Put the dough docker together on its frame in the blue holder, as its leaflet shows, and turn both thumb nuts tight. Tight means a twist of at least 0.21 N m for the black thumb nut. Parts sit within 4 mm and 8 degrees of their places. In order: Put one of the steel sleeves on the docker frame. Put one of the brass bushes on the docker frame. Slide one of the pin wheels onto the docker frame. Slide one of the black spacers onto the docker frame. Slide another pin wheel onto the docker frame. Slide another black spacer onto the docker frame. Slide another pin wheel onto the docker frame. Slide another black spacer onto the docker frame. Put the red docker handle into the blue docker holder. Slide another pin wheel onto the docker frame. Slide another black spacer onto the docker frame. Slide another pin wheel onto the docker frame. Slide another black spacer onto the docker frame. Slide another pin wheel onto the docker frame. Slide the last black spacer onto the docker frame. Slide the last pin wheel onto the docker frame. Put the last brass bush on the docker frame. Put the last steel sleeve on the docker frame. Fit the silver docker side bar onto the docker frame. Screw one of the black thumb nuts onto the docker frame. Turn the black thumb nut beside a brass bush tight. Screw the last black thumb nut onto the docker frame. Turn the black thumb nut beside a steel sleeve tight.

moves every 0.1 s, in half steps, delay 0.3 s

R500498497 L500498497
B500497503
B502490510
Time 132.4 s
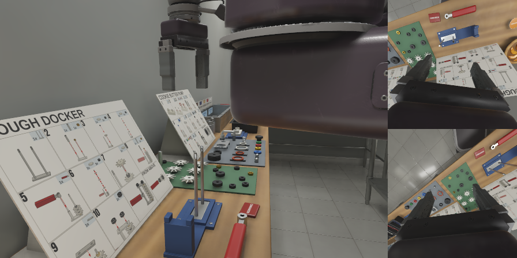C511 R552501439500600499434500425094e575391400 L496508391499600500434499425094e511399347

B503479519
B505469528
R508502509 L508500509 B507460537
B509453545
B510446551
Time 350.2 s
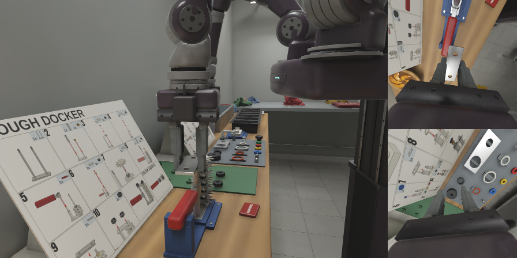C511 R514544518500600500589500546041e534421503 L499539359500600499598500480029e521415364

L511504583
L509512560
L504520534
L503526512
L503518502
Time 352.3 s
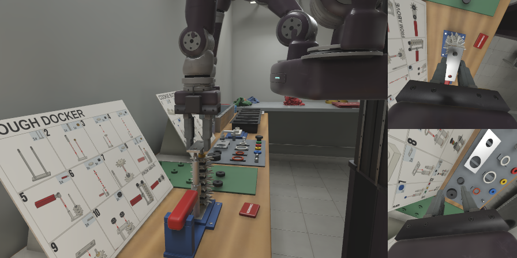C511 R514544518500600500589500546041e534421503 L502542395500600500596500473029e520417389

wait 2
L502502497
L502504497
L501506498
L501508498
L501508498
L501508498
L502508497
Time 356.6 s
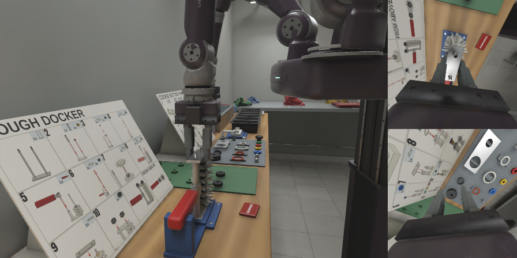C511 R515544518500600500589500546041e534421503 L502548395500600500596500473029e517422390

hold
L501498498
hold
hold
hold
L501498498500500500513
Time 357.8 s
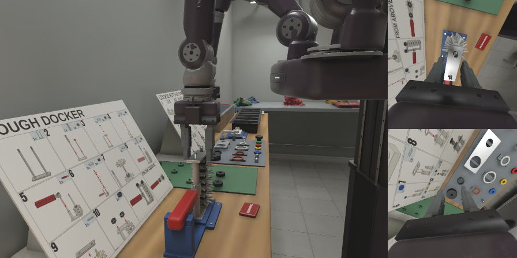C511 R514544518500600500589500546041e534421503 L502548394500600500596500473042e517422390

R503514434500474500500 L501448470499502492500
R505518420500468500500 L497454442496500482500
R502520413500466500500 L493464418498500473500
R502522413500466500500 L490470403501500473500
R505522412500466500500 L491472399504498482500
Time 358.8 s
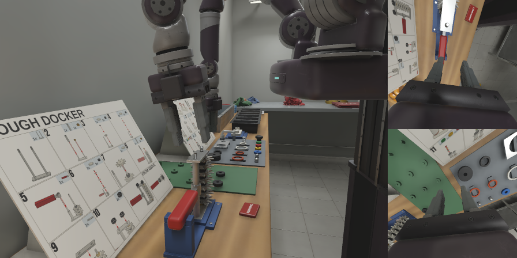C511 R515553484500600500557499582041e525426483 L499530364519598503595483473042e520412368

R508524415499464502500 L491472399495500516500
R508524415499466502500 L491472401492500517500
R508524415499466502500 L495478419491500511500
R510524416497466500500 L499484443492500507500
R509524418497466500500 L501490470
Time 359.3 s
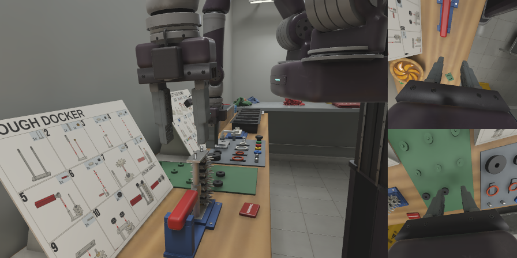C511 R516559460501600501527499596041e527432463 L497523336505600504596496473042e528408353

R506524421497466500500 L501496493496500502500
R505522438497470500500 L502498501
R508524458499478502500
R507530475499488502500 L503496502500500500500
R505534487
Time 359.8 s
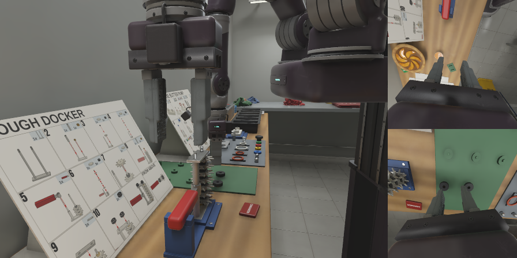C511 R517565438500600501495499600041e526439443 L496520325500600500596500473042e531407349

R503522492
R501506498
R502500501
hold
R502498501500500500500
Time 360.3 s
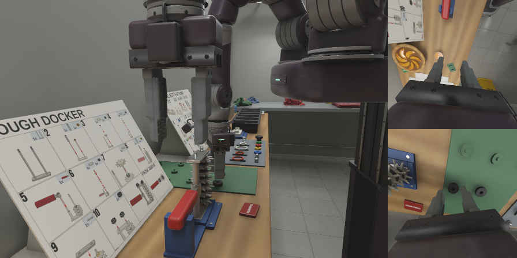C511 R517572432500600501487499599041e527446437 L496520326500600500596500473042e531407349

R502498501
hold
L502498504
hold
hold
hold
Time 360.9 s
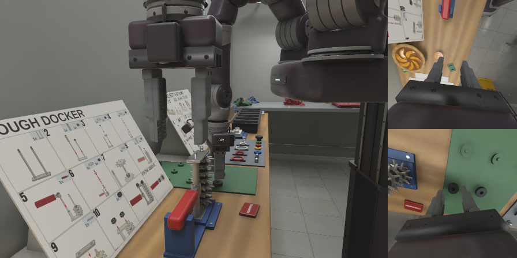C511 R517573432500600501487499599041e526446437 L496520326500600500596500473042e531407349

R505512504 L503498502
R505526507
R503530505
R502526504
R502516501
R502508501
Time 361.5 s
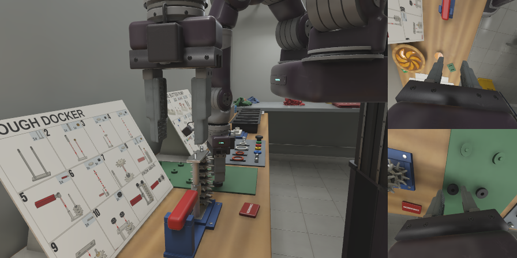C511 R518576433500600501487499599041e526449437 L496520326500600500596500473042e531407349

R502502501
hold
hold
R502500501498500499483
hold
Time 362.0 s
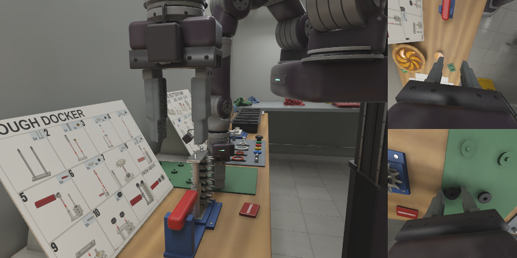C511 R518580433500600501487499599041e526454438 L496520326500600500596500473042e531407349

hold
R502498501
hold
hold
hold
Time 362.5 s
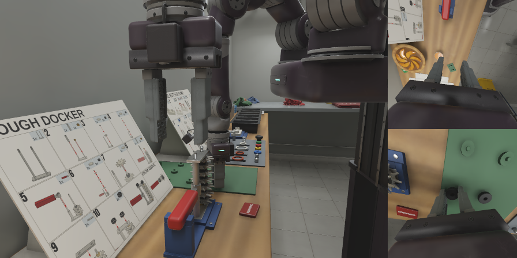C511 R518580433501600500488500599029e524453437 L496520326500600500596500473042e531407349

hold
R502500504
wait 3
R500480503
R500456503
R501432498
R502416494500498500500
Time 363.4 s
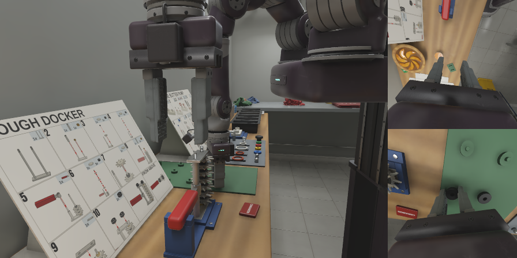C511 R518580433501600500487500599029e524453437 L496520326500600500596500473042e531407349

R499416489500492500500
R497422485501486498500
R497432485501484498500
R499450489500488500500e495450486 Le502500501
R499462492500490500500
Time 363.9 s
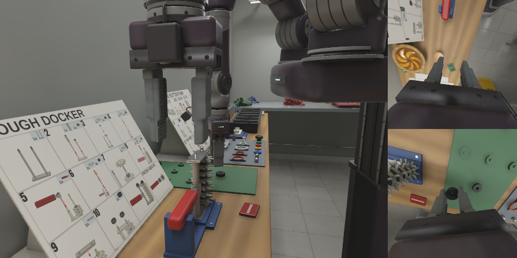C511 R517562432500600499485500599029e525435436 L496520326500600500596500473042e531407349

R500464490500492500500
R500464490500492500500
R498460483500490497500
R490446464500484497500
R479438443498482499500
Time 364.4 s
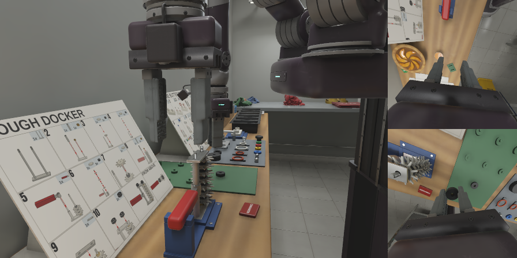C511 R515548428499600500474499596029e526421433 L496520326500600500596500473042e531407349

R471456424500488500500
R470482415
R474500429
R481512452
R489522476
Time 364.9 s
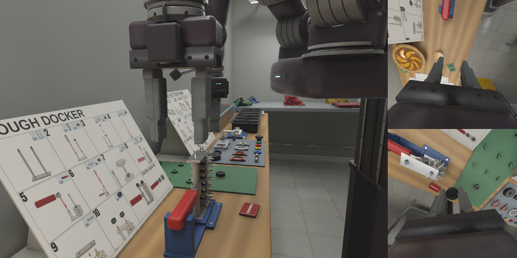C511 R510535415500600501462500592029e533413431 L496520326500600500596500473042e531407350

R496526492
R503516500
hold
hold
hold
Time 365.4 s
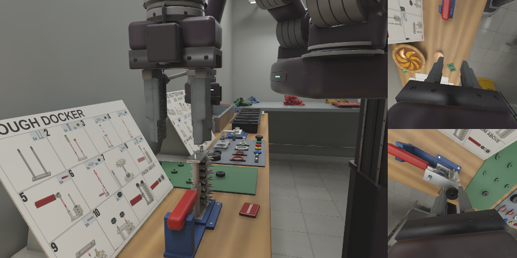C511 R505539403501600501462499592029e532420425 L496520326500600500596500473042e531407350

R502500501
R500502500
R501504498498510499500
R503504500498550499500
R503506502500570500500
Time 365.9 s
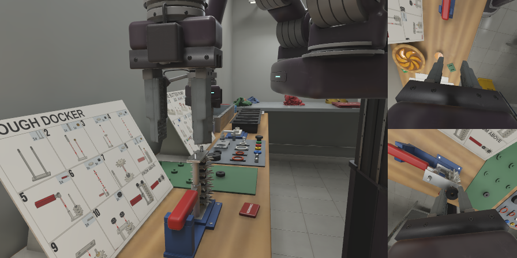C511 R505540403500600500462500592029e531421424 L496520326500600500596500473042e531407350

R503506502499504502500
R502504501499448502500
R502504501500498500500
R502506501500552500500
R502504501500502500500
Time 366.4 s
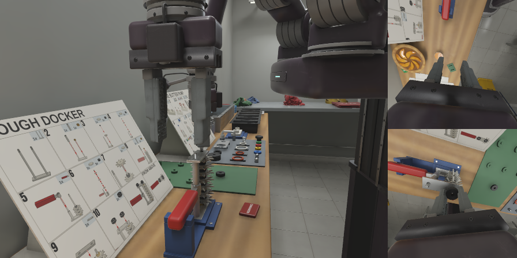C511 R505542403500600500478500598029e531422424 L496520326500600500596500473042e531407350

R503504502502438501500
R503502502502446501500
hold
hold
hold
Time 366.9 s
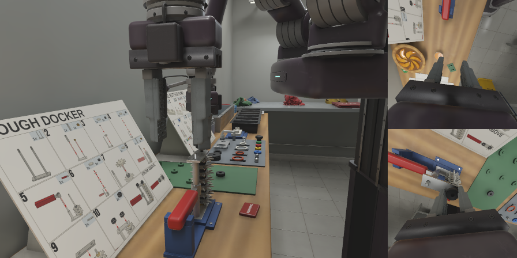C511 R505543402500600500470500595030e530424423 L496520326500600500596500473042e531407350

R504500501498528499500
R504502501498572499500
R504502501498600499500
R504502501498610499500
R504500501498610499500
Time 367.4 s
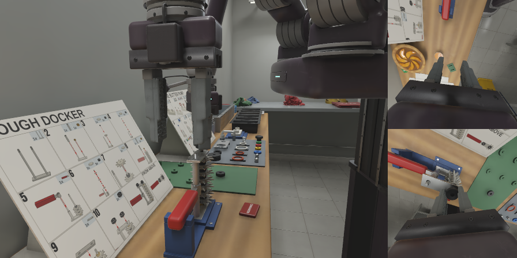C511 R505543403500600500478500598029e530424423 L496520326500600500596500473042e531407350

R504502501498610499500
R504502501498610499500
R504500501498610499500
R503500502498612499500
R503502502500612500500
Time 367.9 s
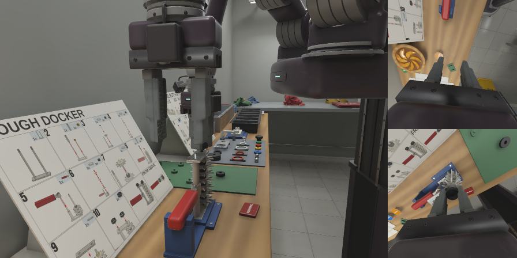C511 R505543403500600500572500569029e530424423 L496520326500600500596500473042e531407350

R504502501500610500500
R504502501498610499500
R504502501498610499500
R504500501498610499500
R504502501498608499500
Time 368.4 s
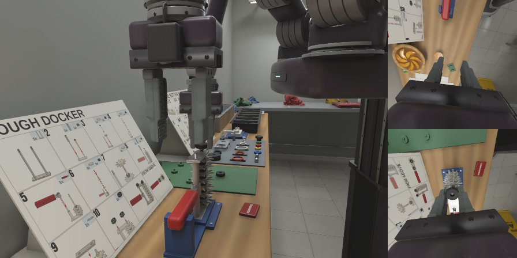C511 R505543403500600500596500472029e530424423 L496520326500600500596500473042e531407350

R504502501498608499500
R504502501498610499500
R504500501498610499500
R504500501497610500500
R504502501497610500500
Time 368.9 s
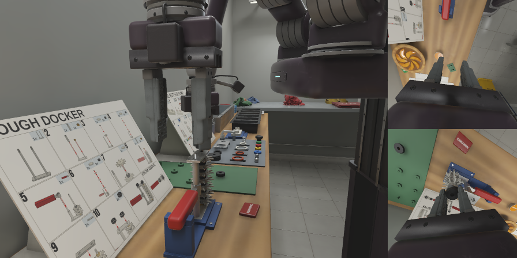C511 R505543403500600501523501403029e530424423 L496520326500600500596500473042e531407350

R504502501497608500500
R504502501498608499500
R504502501498610499500
R504502501497610500500
R504502501498608499500
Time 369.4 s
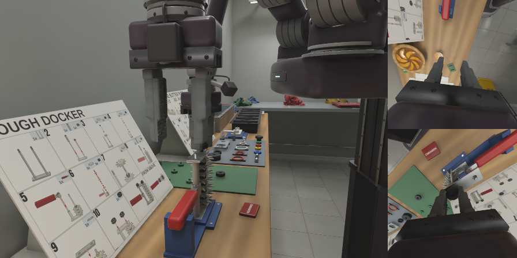C511 R505543403500600501428500431029e531424423 L496520326500600500596500473042e531407350

R504502501498608499500
R504500501498582499500
R504500501500536500500
R504500501500508500500
hold
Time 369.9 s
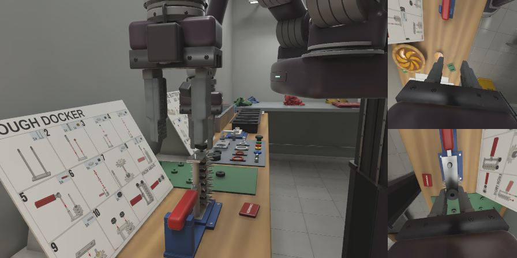C511 R505543403500600500403500525029e530424423 L496520326500600500596500473042e531407350

R503498502500500500510
R503498500500500500508
hold
R502498501500470500500
R503500502500426500500
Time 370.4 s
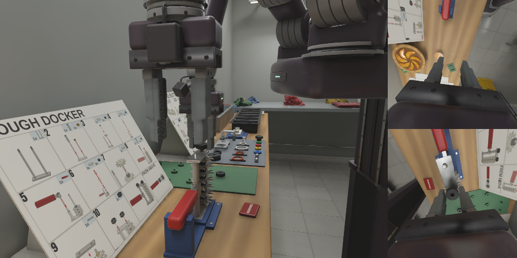C511 R505543403500600500406500533038e531424423 L496520326500600500596500473042e531407350

R503500502500400500500
R502498501500392500500
R502498501500390500500
R502498501500390500500
R502498501500392500500
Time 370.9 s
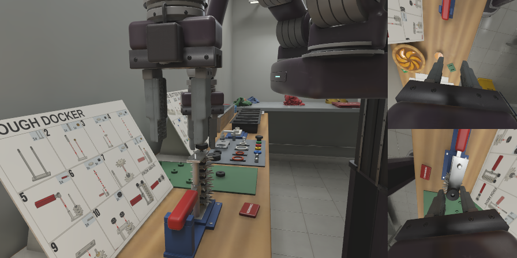C511 R505543402500600500403500477037e531424423 L496520326500600500596500473042e531407350

R503498502500392500500
R503498502499390502500
R502498501499390502500
R502498501502392501500
R503498502502392501500
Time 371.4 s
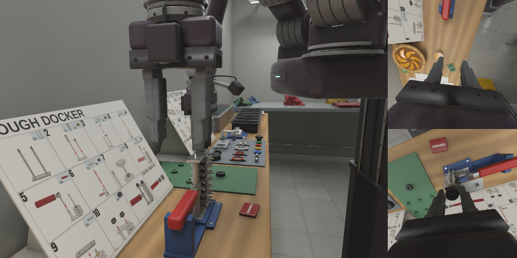C511 R505543402501600500462500408037e531424423 L496520326500600500596500473042e531407350

R503500502502392501500
R503500502502392501500
R502498501500390500500
R502498501500390500500
R502498501502392501500
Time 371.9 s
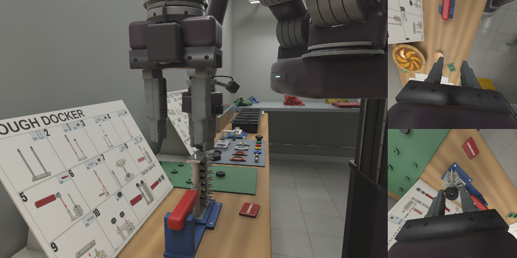C511 R505543402500600500569500428037e531424424 L496520326500600500596500473042e531407350

R502498501502392501500
R503498502500392500500
R503498502499392502500
R502498501499390502500
R502498501502390501500
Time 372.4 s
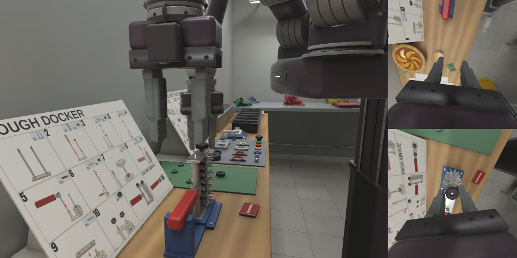C511 R505543402500600500597499524037e531425423 L496520326500600500596500473042e531407350

R503498502502392501500
R503498502500392500500
R503500502500392500500
R502500501499392502500
R502498501499420502500
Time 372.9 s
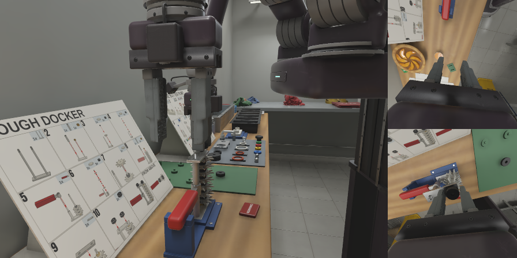C511 R505543402500600500528500596037e531425424 L496520326500600500596500473042e531407350

R503498502500466500500
R503498502
R502498501499500502490
hold
hold
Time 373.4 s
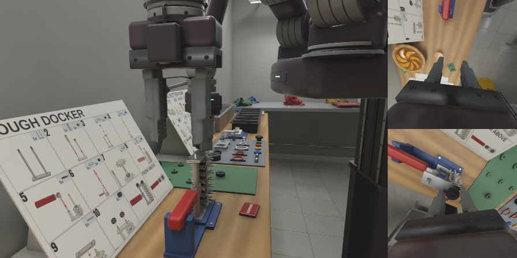C511 R505543402501600500462500592037e531425424 L496520326500600500596500473042e531407350

hold
R503498500500546500500
R503498500500594500500
R503498500500610500500
R503498500498610499500
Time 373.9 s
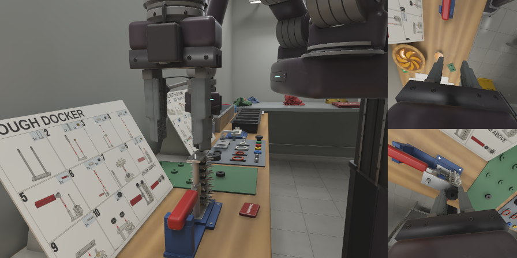C511 R505543402500600500466500594029e531425424 L496520326500600500596500473042e531407350

R503498500498610499500
R503498500498610499500
R503498500498610499500
R503498500498612499500
R503498500500612500500
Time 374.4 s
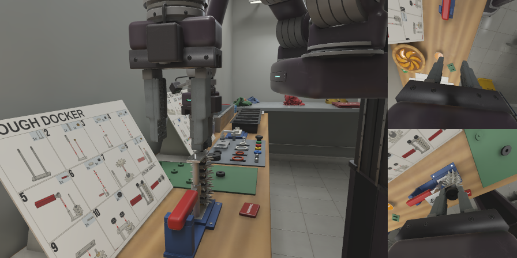C511 R505543403500600500563500578029e531425424 L496520326500600500596500473042e531407350

R503498500500610500500
R503498500498610499500
R503498500497610500500
R503498500497610500500
R503498500498610499500
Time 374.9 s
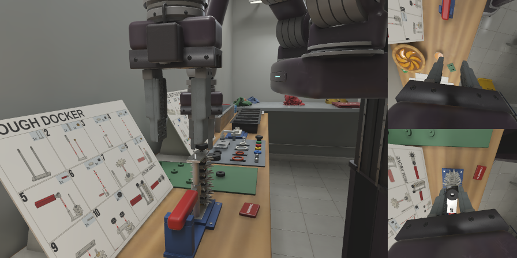C511 R505543403500600501599500484029e531425424 L496520326500600500596500473042e531407350

R503498500498610499500
R503498500498610499500
R503496500498610499500
R503496500498608499500
R503496500497608500500
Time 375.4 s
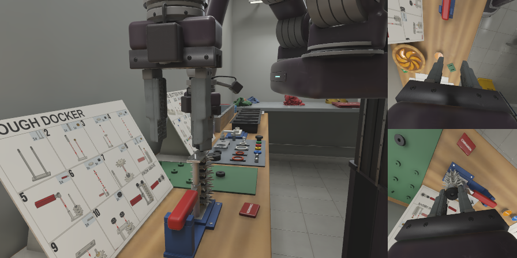C511 R505544403500600500535500406029e531425424 L496520326500600500596500473042e531407350

R503496500497610500500
R503496500497610500500
R503496500498608499500
R503496500498608499500
R503496500499610502500
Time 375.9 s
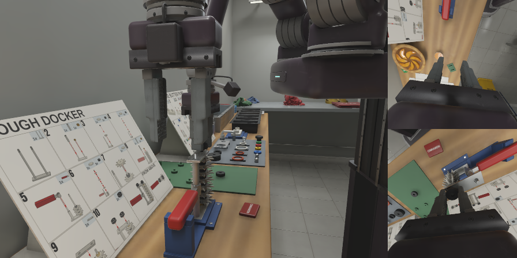C511 R505544403500600500437500423029e531425424 L496520326500600500596500473042e531407350

R503496500499610502500
R503496500497602500500
R503496500497562500500
R503496500500522500500
hold
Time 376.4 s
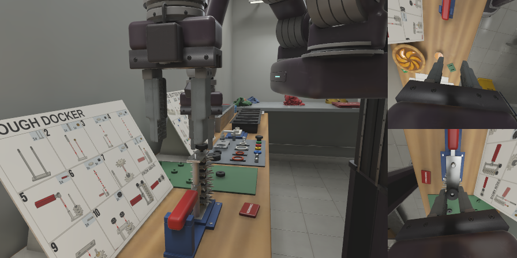C511 R505544403500600500401500515029e532425424 L496520326500600500596500473042e531407350

hold
R503498500497498500508
R503498500497490500500
R503500502500452500500
R503500502502412501500
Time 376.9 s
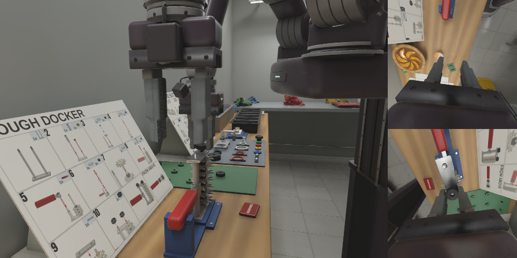C511 R505544403500600500406500534031e532425424 L496520326500600500596500473042e531407350

R502498501502394501500
R502498501500392500500
R502498501500392500500
R502498501500390500500
R503498502500390500500
